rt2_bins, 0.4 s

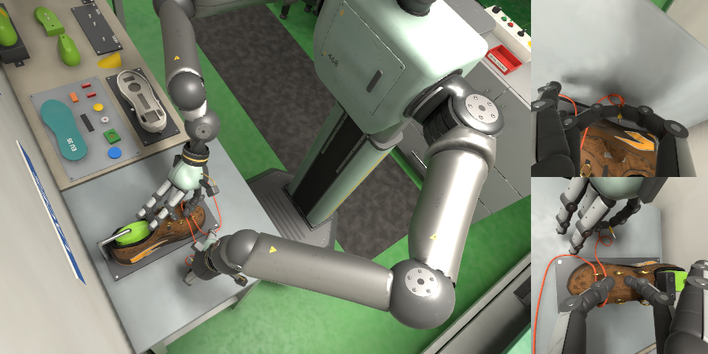R 548 14 928, 41 39 -83, 89 3 45, 12, tips 0 -16 145, 23 100 132, 0 14 147, -23 100 132. L 560 126 854, 11 -28 -95, 92 40 -1, 0, tips 0 11 129, 23 -86 141, 0 -7 130, -23 -85 142. Base. Camera 713 323 1779, -41 -30 -86, -82 54 20

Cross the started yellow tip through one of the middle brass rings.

0 128 128 128 128 128 128 230 128 128 128 128 128 128 128 128 128 128 128 128 129 103 152 104 71 69 255 128 128 128 128 128 128 128 128 128 128 128 128 128 128 128
